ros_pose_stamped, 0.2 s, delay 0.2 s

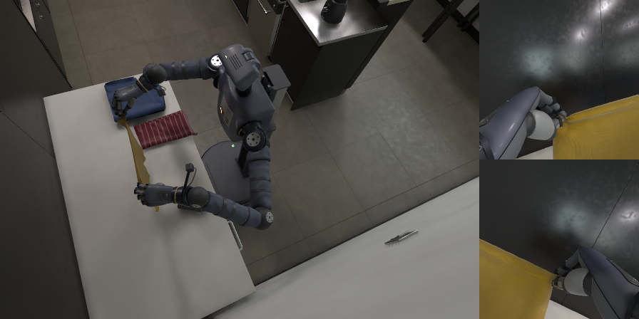R 569 -46 1235, 51 31 -81, 84 1 53, 0, tips 15 44 125, 22 51 126, 4 49 126, -12 47 122, -28 49 109. L 568 277 1233, 42 -62 -67, -85 0 -53, 0, tips 15 -50 120, 22 -59 126, 5 -58 126, -13 -52 122, -28 -53 109. Base. Camera 482 687 2252, -26 -34 -90, -91 39 11
right_pose: {position: {x: 0.5694, y: -0.0461, z: 1.2346}, orientation: {x: 0.636, y: 0.706, z: 0.298, w: 0.089}}
right_gripper: {position: 0.0000}
right_thumb: {thumb_x: 0.0151, thumb_y: 0.0440, thumb_z: 0.1252}
right_index: {index_x: 0.0222, index_y: 0.0511, index_z: 0.1259}
right_middle: {middle_x: 0.0038, middle_y: 0.0495, middle_z: 0.1261}
right_ring: {ring_x: -0.0123, ring_y: 0.0471, ring_z: 0.1217}
right_little: {little_x: -0.0280, little_y: 0.0490, little_z: 0.1093}
left_pose: {position: {x: 0.5680, y: 0.2767, z: 1.2329}, orientation: {x: 0.581, y: -0.704, z: 0.406, w: 0.037}}
left_gripper: {position: 0.0000}
left_thumb: {thumb_x: 0.0150, thumb_y: -0.0501, thumb_z: 0.1199}
left_index: {index_x: 0.0225, index_y: -0.0585, index_z: 0.1256}
left_middle: {middle_x: 0.0048, middle_y: -0.0575, middle_z: 0.1255}
left_ring: {ring_x: -0.0126, ring_y: -0.0516, ring_z: 0.1218}
left_little: {little_x: -0.0278, little_y: -0.0532, little_z: 0.1095}
base: {forward: 0.0000, left: 0.0000, turn_left: 0.000}

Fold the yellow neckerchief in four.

right_pose: {position: {x: 0.6156, y: -0.0471, z: 1.2277}, orientation: {x: 0.636, y: 0.704, z: 0.305, w: 0.089}}
right_gripper: {position: 0.0003}
right_thumb: {thumb_x: 0.0213, thumb_y: 0.0898, thumb_z: 0.0975}
right_index: {index_x: 0.0176, index_y: 0.0241, index_z: 0.1115}
right_middle: {middle_x: 0.0055, middle_y: 0.0353, middle_z: 0.1175}
right_ring: {ring_x: -0.0122, ring_y: 0.0471, ring_z: 0.1217}
right_little: {little_x: -0.0279, little_y: 0.0489, little_z: 0.1093}
left_pose: {position: {x: 0.6138, y: 0.2788, z: 1.2256}, orientation: {x: 0.582, y: -0.704, z: 0.406, w: 0.025}}
left_gripper: {position: 0.0003}
left_thumb: {thumb_x: 0.0203, thumb_y: -0.0781, thumb_z: 0.1017}
left_index: {index_x: 0.0193, index_y: -0.0336, index_z: 0.1137}
left_middle: {middle_x: 0.0051, middle_y: -0.0455, middle_z: 0.1195}
left_ring: {ring_x: -0.0126, ring_y: -0.0518, ring_z: 0.1218}
left_little: {little_x: -0.0278, little_y: -0.0536, little_z: 0.1095}
base: {forward: -0.0001, left: 0.0000, turn_left: 0.000}
